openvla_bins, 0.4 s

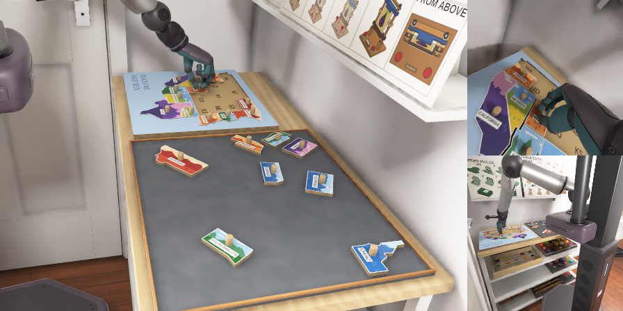R -102 -210 1326, -1 86 51, 94 -16 29, 4, tips 15 38 124, 24 58 125, 7 56 125, -11 43 56, -22 42 51. Base. Camera 511, 6 -87 -49

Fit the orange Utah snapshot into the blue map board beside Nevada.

127 128 128 128 128 128 12 127 119 130 129 132 129 128 132 130 128 128 128 128 128 128 128 128 128
